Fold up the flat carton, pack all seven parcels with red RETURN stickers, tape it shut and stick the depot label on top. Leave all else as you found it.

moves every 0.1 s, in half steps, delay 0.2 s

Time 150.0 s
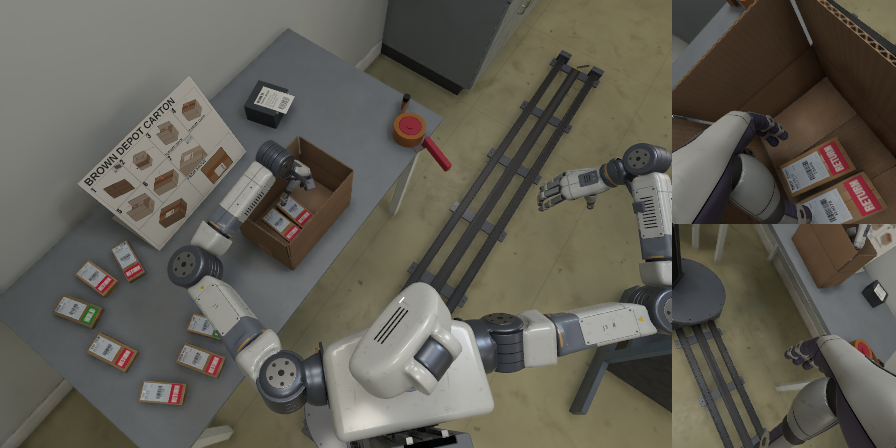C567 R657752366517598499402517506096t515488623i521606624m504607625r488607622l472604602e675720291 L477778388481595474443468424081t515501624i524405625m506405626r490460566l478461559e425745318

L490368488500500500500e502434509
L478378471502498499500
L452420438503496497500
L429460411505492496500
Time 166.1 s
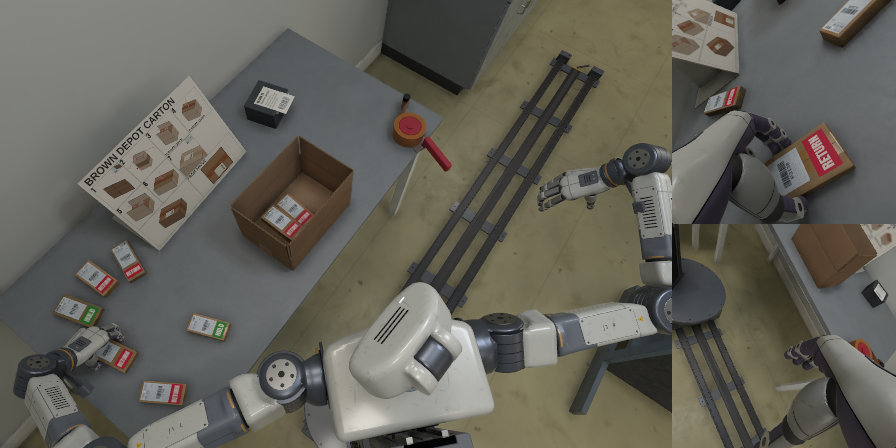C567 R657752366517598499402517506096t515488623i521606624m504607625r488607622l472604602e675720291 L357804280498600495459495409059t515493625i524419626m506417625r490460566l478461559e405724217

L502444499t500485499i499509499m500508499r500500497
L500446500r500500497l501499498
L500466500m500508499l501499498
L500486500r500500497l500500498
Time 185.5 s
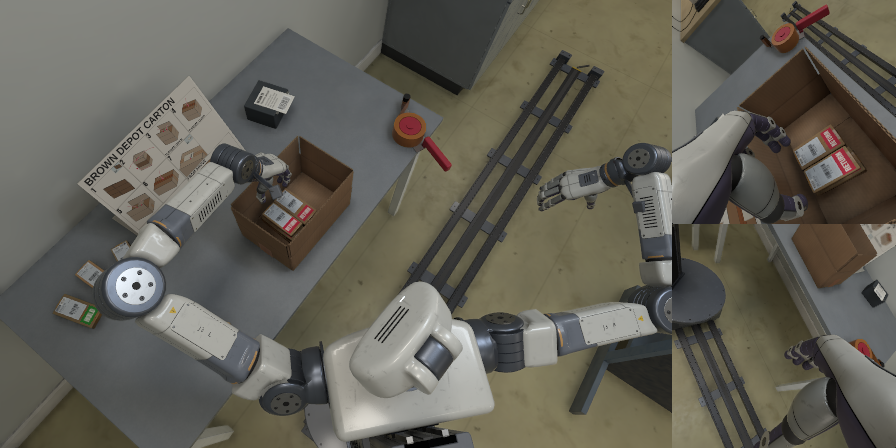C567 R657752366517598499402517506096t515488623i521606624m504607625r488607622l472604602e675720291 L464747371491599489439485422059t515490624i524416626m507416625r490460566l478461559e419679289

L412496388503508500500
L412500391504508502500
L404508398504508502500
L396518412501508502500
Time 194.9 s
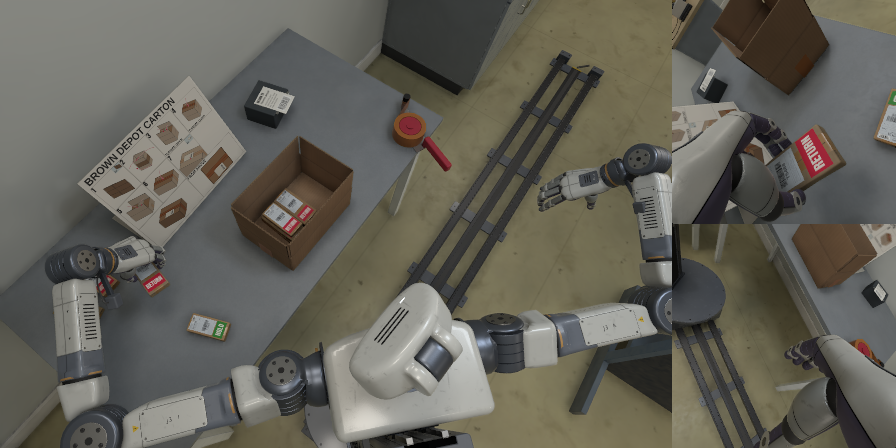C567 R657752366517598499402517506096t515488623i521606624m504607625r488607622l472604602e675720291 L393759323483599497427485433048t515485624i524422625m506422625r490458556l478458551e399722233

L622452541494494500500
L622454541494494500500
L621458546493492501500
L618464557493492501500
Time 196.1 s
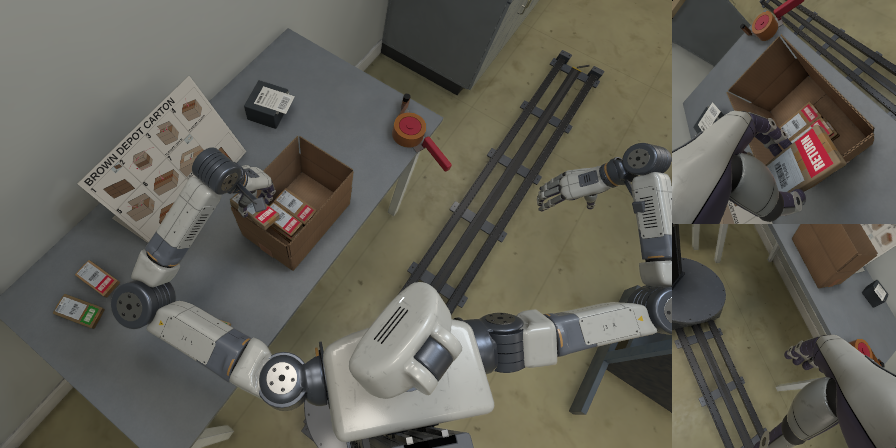C567 R657752366518598499402518506096t515488623i521606624m504607625r488607622l472604602e675720291 L458741360481596480438473426048t515485624i524422625m506422625r490458556l478458551e407729299

L574526592496494501500
L554560569
L528592539498498501500
L507610515500498500500
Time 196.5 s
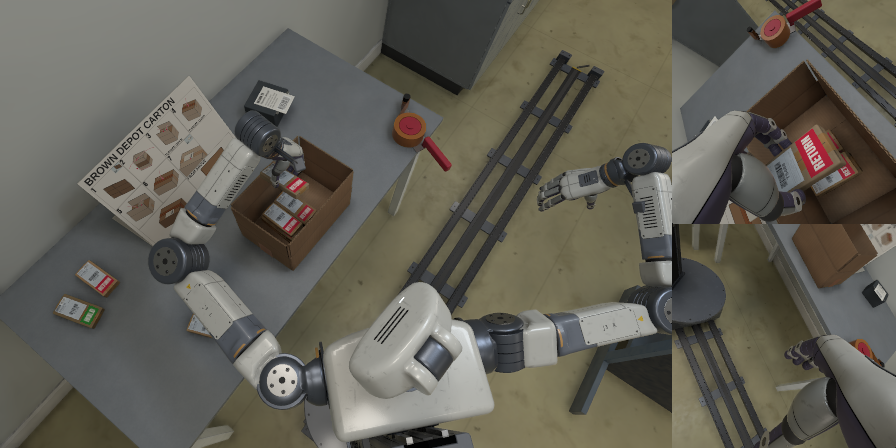C567 R657752366517598499402518506096t515488623i521606624m504607625r488607622l472604602e675720291 L476742381481595476442469425048t515485624i524422625m506422625r490458556l478458551e423726319

L498622501
L496628498
L497624500
L500614500
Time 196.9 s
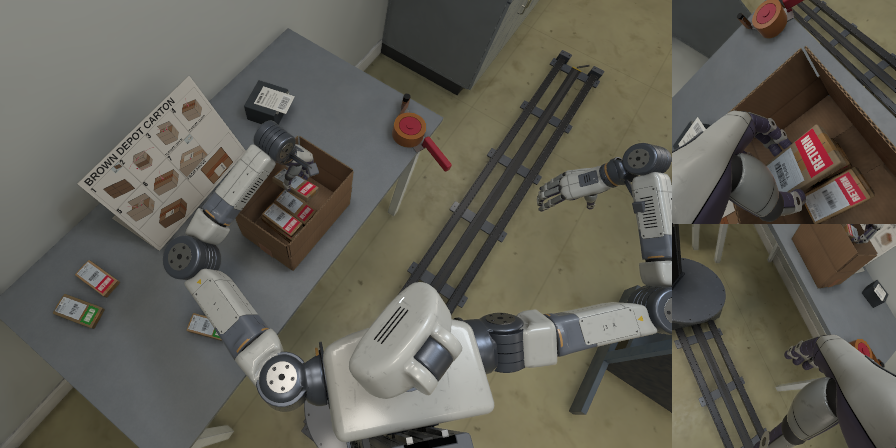C567 R657752366517598499402517506096t515488623i521606624m504607625r488607622l472604602e675720291 L479763386481595475443468424048t515485624i524422625m506422625r490458556l478458551e425736320

L500592500
L499564498
L497540500
L500524500
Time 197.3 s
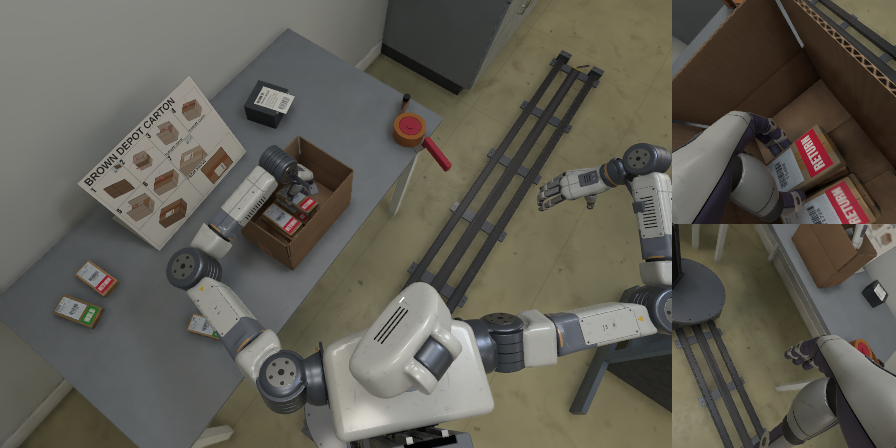C567 R657752366517598499402517506096t515488623i521606624m504607625r488607622l472604602e675720291 L479785386481595475443469424048t515485624i524422625m506422625r490458556l478458551e424747317

L500512500
hold
Lm501507499r500499500
hold
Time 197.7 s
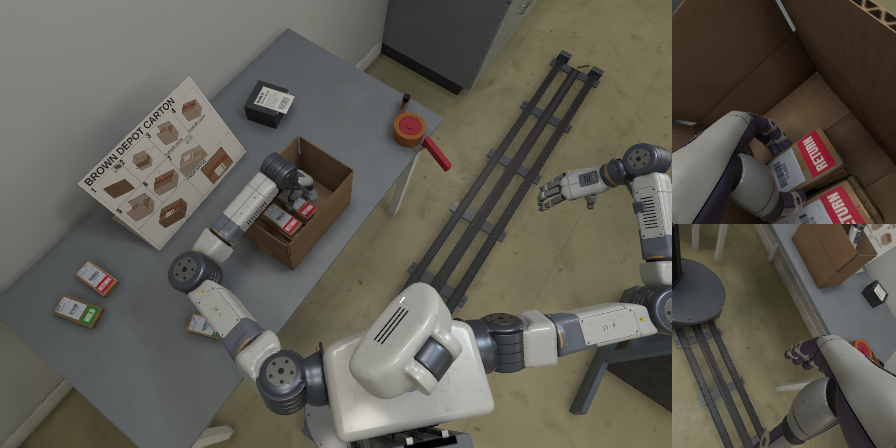C567 R657752366517598499402517506096t515488623i521606624m504607625r488607622l472604602e675720291 L479791386481595475443469424048t515485624i524422625m506422625r490458556l478458551e424750316

hold
Lt499487498i499506499m500506499
Lt500494500i500503500m500502500
Lt500501500i500499500m500499500
Lt500503500i500497500m500497500
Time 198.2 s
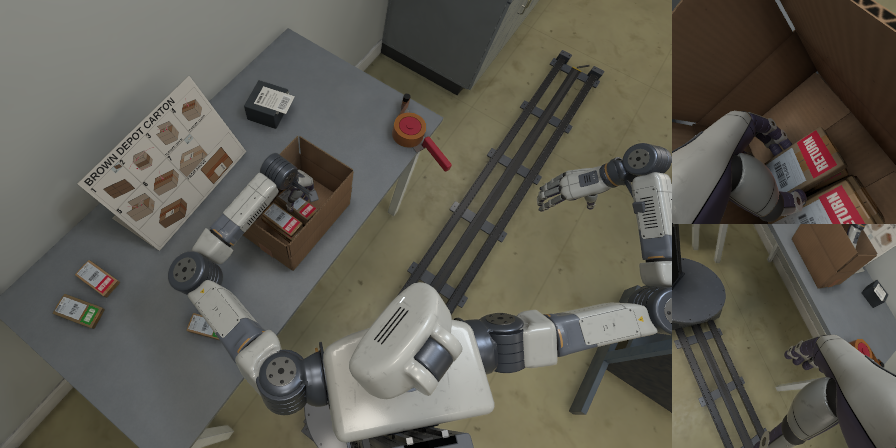C567 R657752366517598499402517506096t515488623i521606624m504607625r488607622l472604602e675720291 L479791385481595476443469424048t515486624i524422625m507422625r490457556l478458551e424750316

Lt500504500i500495500m500495500
Lt500513500i500486500m500486500r500502503l500501503
Li500487500m499487500r500501503
Lr500502506l501502506
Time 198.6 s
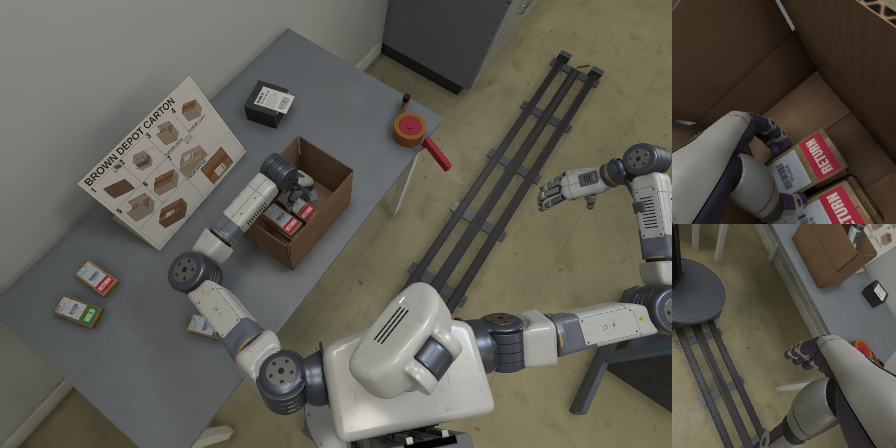C567 R657752366517598499402517506096t515488623i521606624m504607625r488607622l472604602e675720291 L479792385481595475443469424054t515489625i524419625m507419625r490457556l478458551e424750316

Ll500501503
hold
Lr500500502l500500502
Lr500500502
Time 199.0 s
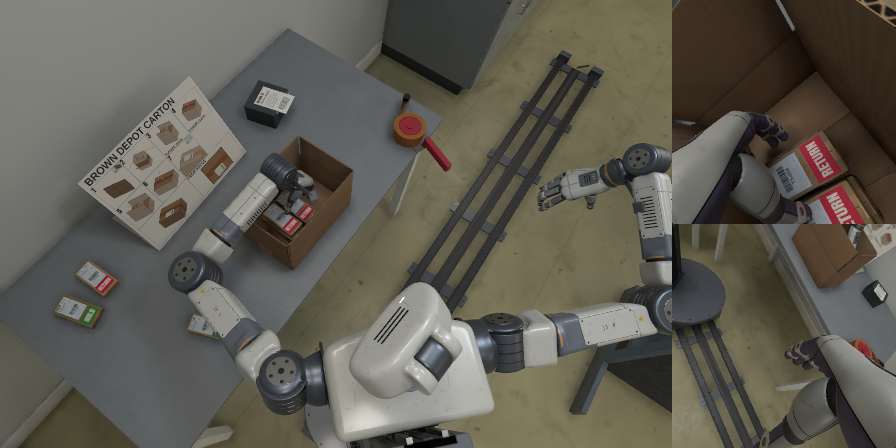C567 R657752366517598499402517506096t515488623i521606624m504607625r488607622l472604602e675720291 L479792385481595475443469424079t515500625i524406625m506407625r490459562l478460556e424750316

Lr500500502
L500490500r500500502l501500502
L500476500
L500440500
L500406500
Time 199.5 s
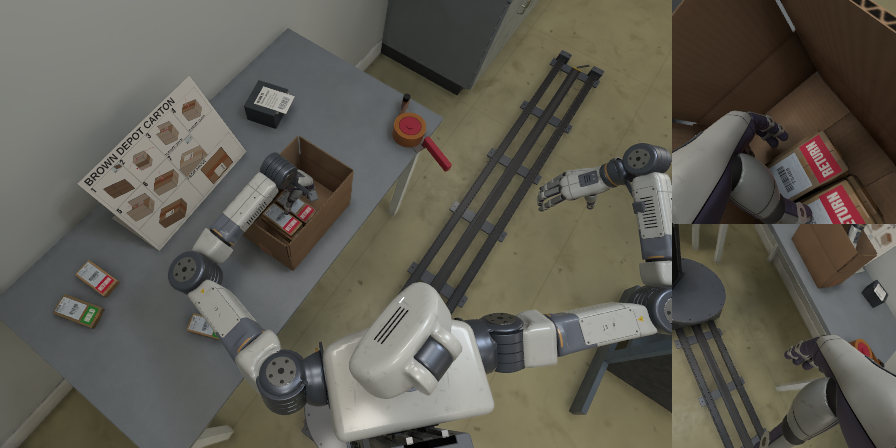C567 R657752366517598499402517506096t515488623i521606624m504607625r488607622l472604602e675720291 L479790385481595475443469424079t515501625i524406625m506406625r490459565l479461559e424750316

L501376502
L502370499
L500362497e510428521
L498366494
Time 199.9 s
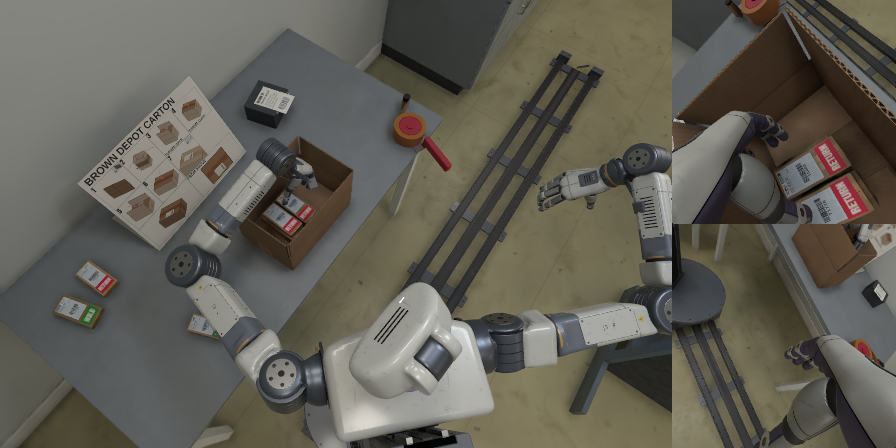C567 R657752366517598499402517506096t515488623i521606624m504607625r488607622l472604602e675720291 L479772386481595476443469424079t515501625i524406625m506406625r490459566l479460559e424743318

L474390470501500502500
L447424435504500502500
L423464408506500500500
L413482395507500499500
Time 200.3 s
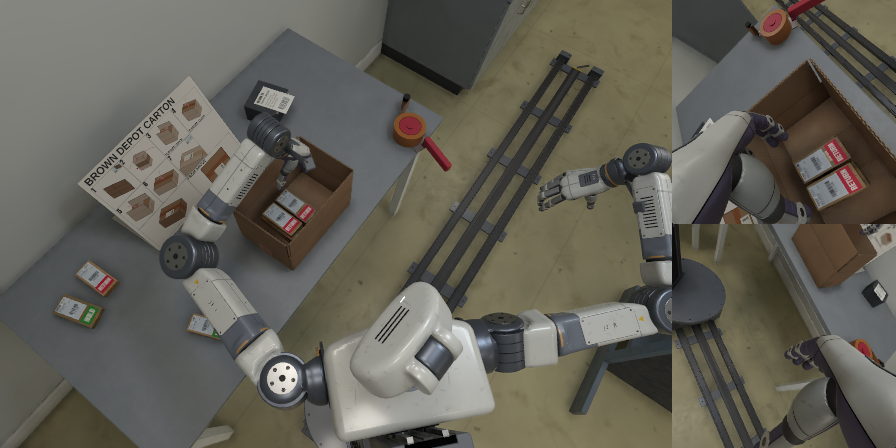C567 R657752366517598499402517506096t515488623i521606624m504607625r488607622l472604602e675720291 L476748382480595476443469424079t515501625i524406625m506406625r490459566l479460559e425730320

L412496394506498500500
L413498395506498500500
L415498394507500502500
L412498394507500502500e442496358
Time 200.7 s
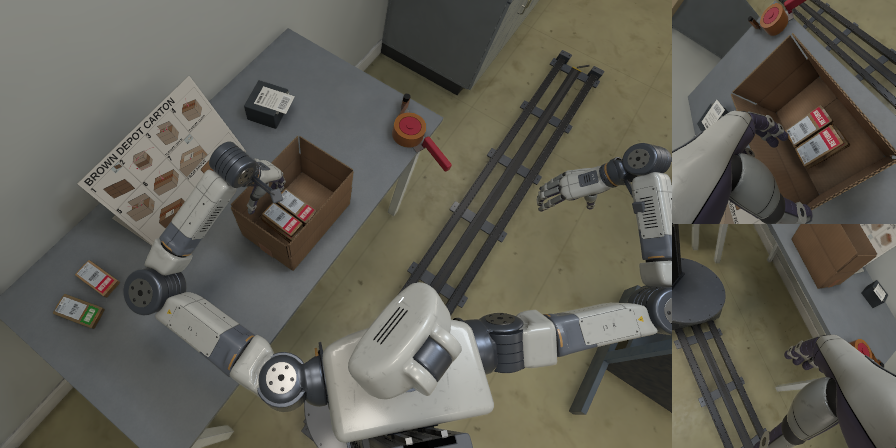C567 R657752366517598499402517506096t515488623i521606624m504607625r488607622l472604602e675720291 L459744362480596481444473422079t515501625i524406625m506406625r490459566l479460559e410731303

L407504401506500500500e452490346
L399512410506498500500e467484339
L392524426506498500500
L383534440507498502500
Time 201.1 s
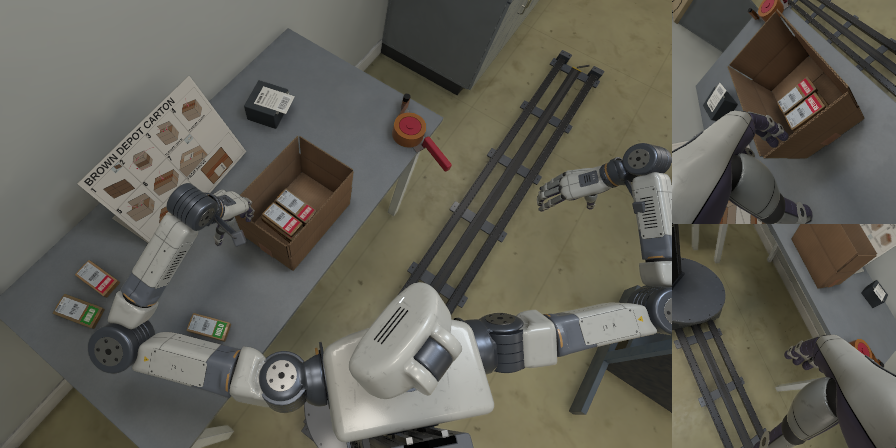C567 R657752366517599499402517506096t515488623i521606624m504607625r488607622l472604602e675720291 L442744342480597487444477421079t515501625i524406625m506406625r490459566l479460559e398731275

L379542454507500502500
L378544459507500502500
L377548461507500502500
L377548461508498501500
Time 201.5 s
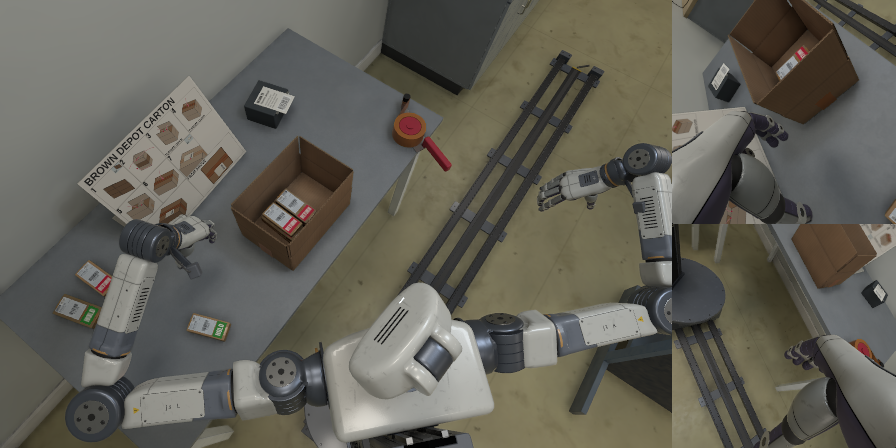C567 R657752366517599499402517506096t515488623i521606624m504607625r488607622l472604602e675720291 L419751330479597491444481419079t515501625i524406625m506406625r490459566l479460559e396726245

L378546462508498501500
L377546463507500502500e515492459
L377550471507500502500
L378554481508500503500
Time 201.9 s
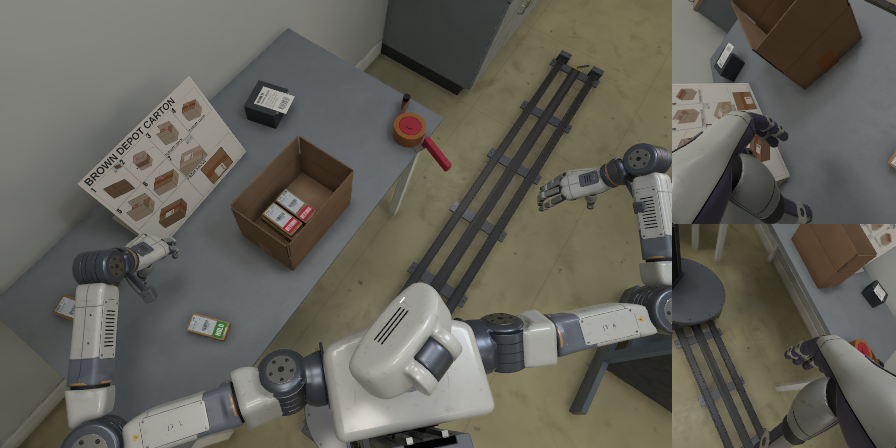C567 R657752366517598499402517506096t515488623i521606624m504607625r488607622l472604602e675720291 L394760323479598496445485418079t515501625i524406625m506406625r490459566l479460559e401719228

L380560495508500503500
L383566511508500503500
L385570522507500502500
L387572531507500502500
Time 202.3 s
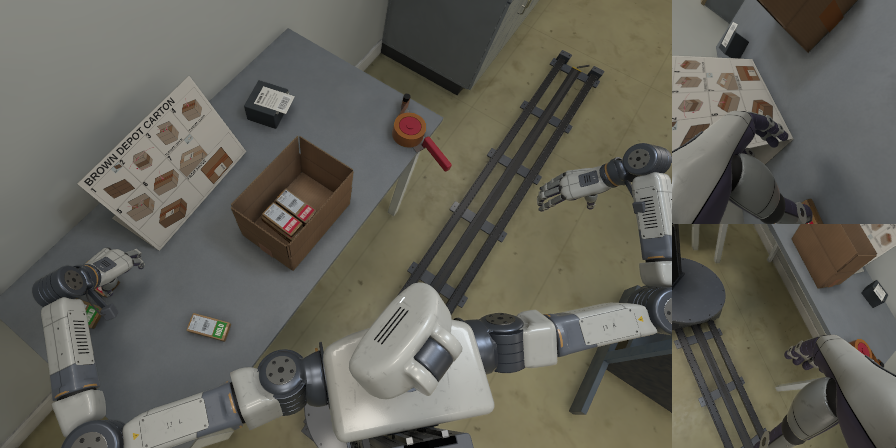C567 R657752366517598499402517506096t515488623i521606624m504607625r488607622l472604602e675720291 L370771320478597501446489417079t515501625i524406625m506406625r490459566l479460559e401720227

L391570533507498502500
L398564532507498502500
L419552525507500502500
L445536518
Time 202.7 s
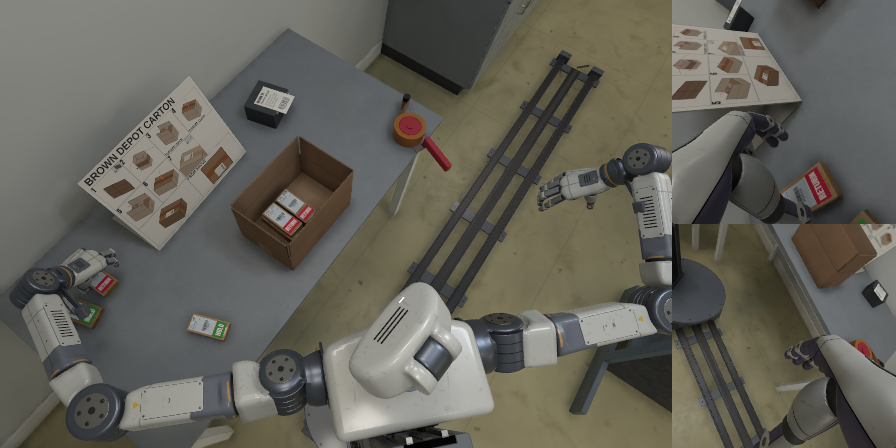C567 R657752366517598499402517506096t515488623i521606624m504607625r488607622l472604602e675720291 L348785326477597506446493416079t515501625i524406625m506406625r490459566l479460559e397727242

L472518511
hold
hold
hold
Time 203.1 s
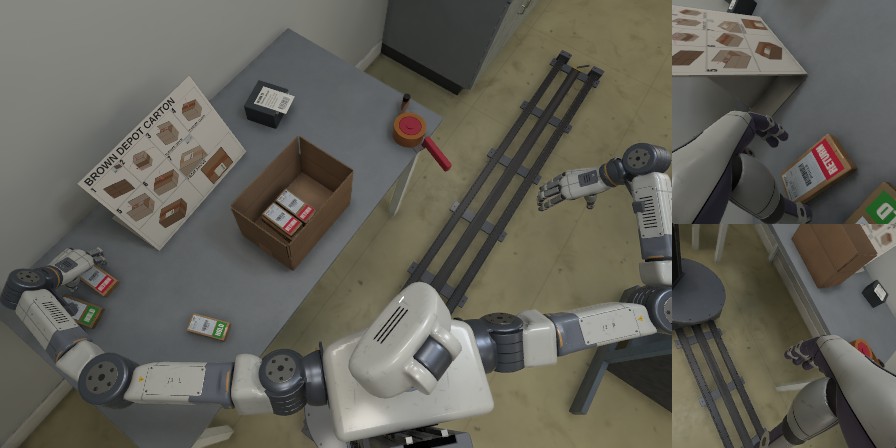C567 R657752366517598499402517506096t515488623i521606624m504607625r488607622l472604602e675720291 L338791329477597509446495416079t515501625i524406625m506406625r490459566l479460559e396733256

hold
hold
L500522500500498500500t500496500i500505500m500506501
L500544500
L501560502502498499500t500496500i500505500m500505500
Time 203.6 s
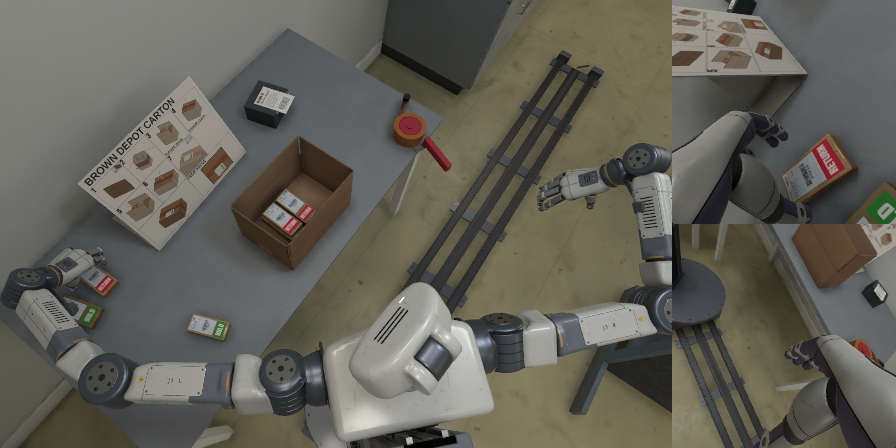C567 R657752366517598499402517506096t515488623i521606624m504607625r488607622l472604602e675720291 L338791329477597509446494416079t515501625i524406625m506406625r490459566l479460559e396733256

L501558502t500496500i500505500m500505500
L500542500t499496500i500505500m500505500
L500526500t499496500i500505500m500505500
Lt500496500i500505500m500505500
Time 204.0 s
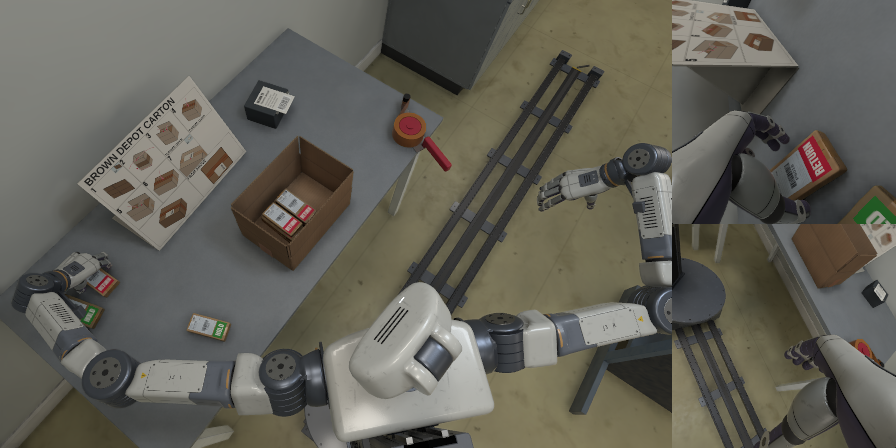C567 R657752366517598499402517506096t515488623i521606624m504607625r488607622l472604602e675720291 L338801329477597509447495415068t516496625i524412625m506413625r490459566l479460559e396736258

Lt500496500i500505500m500505500
L500500500t500496500i500505500m500505500
Lt500496500i500505500m500505500
Lt500501500i500505500m500501500
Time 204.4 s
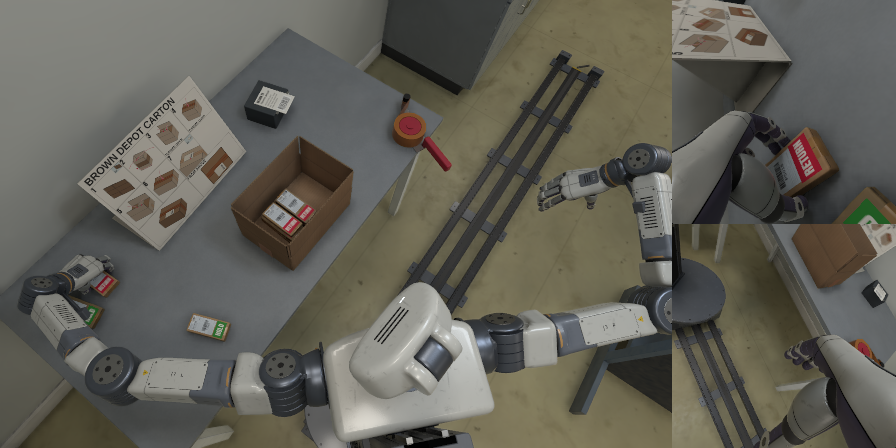C567 R657752366517598499402517506096t515488623i521606624m504607625r488607622l472604602e675720291 L338804329477597509447495415057t515491625i524419625m506419625r490459566l479460559e396737259

Lt500497500i500501500m500501500
Lt500491500i499502500m500504499r500500499l500500499
Lt501484498i499504499m500506498r500500497l500500497
L500492500t501484498i499506499m500507498
L500482500t501484498i500508499m500509498r500500497
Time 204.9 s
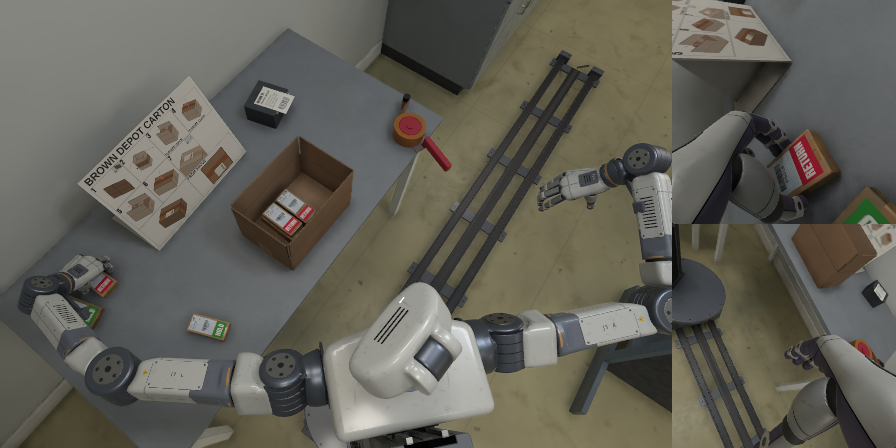C567 R657752366517598499402517506096t515488623i521606624m504607625r488607622l472604602e675720291 L338804329477597509447495415053t515491625i524422626m506422626r490459565l479460559e396737259

L500464500i500509499r500500497l501499498
L502452499l501499498
L500444500r500500497l501499498
L500448500l500500498
